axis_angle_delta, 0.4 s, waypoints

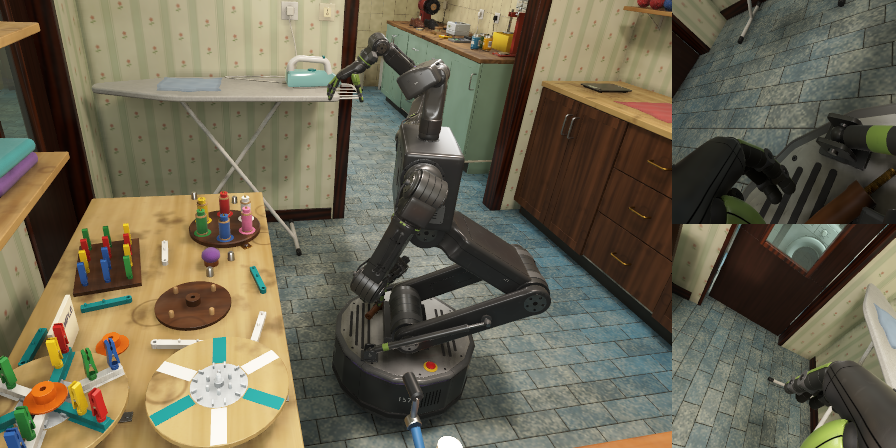R 285 -401 987, 0 0 -100, 100 0 0, 96, tips 15 -12 123, 21 106 124, 4 106 125, -13 107 122, -28 104 102. L 125 -66 313, -7 4 -100, -83 55 8, 41, tips 15 -19 124, 23 -74 125, 6 -74 125, -10 -40 66, -22 -39 60. Base. Camera 231 1383 1437, 3 -87 -49, -100 -6 5

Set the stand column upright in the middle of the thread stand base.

right position: 0.0 0.0 0.0
left position: -0.3 0.5 -4.3; rotation: 0.68 0.60 -0.42 1.3; thumb: 0.0 0.0 0.0; index: 0.0 0.0 0.0; ring: 0.0 0.0 0.0; little: 0.0 0.0 0.0
base: 0.0 0.0 0.0
